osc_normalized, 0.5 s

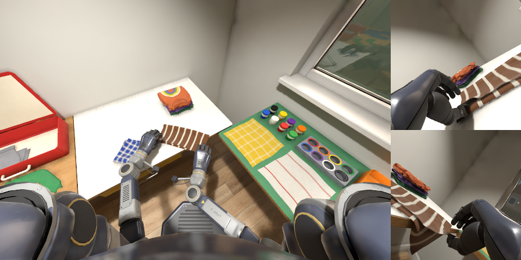R 426 -28 789, 75 -15 -65, 63 -12 76, 23, tips 15 28 124, 21 66 125, 4 66 125, -13 66 122, -27 68 110. L 498 207 797, 69 -21 -69, -66 20 -72, 24, tips 15 -27 124, 21 -66 125, 4 -66 125, -13 -66 122, -27 -68 110. Base. Head 0 54. Camera 104 1 1431, 58 0 -81, 0 -100 0

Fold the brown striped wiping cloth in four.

[-0.162, -0.060, -0.003, 0.000, 0.000, 0.000, 0.51, 0.000, 0.000, 0.000, 0.000, 0.000, 0.000, 0.000, 0.000, 0.000, 0.000, 0.000, 0.000, 0.000, 0.000, 0.000, -0.140, 0.036, 0.043, 0.000, 0.000, 0.000, 0.51, 0.000, 0.000, 0.000, 0.000, 0.000, 0.000, 0.000, 0.000, 0.000, 0.000, 0.000, 0.000, 0.000, 0.000, 0.000, 0.000, 0.000, 0.000, 0.000, 0.000]
